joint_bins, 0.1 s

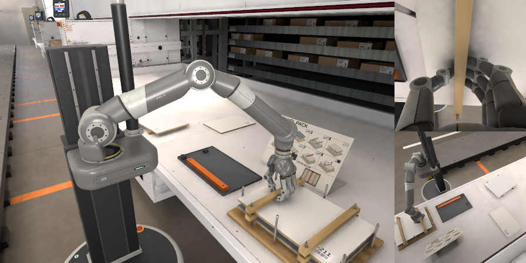R joints -73 61 -15 70 0 59 38, 358 617 666, 2 0 -100, 100 4 2, 20, tips 0 -23 175, 30 20 178, 0 20 178, -30 20 178. Torso joints 624. Base. Camera 948 -161 1342, -78 49 -39, 54 84 -1

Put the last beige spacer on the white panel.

128 128 128 128 128 128 128 9 128 128 128 128 128 128 128 128 128 128 128 128 128 128 128 128
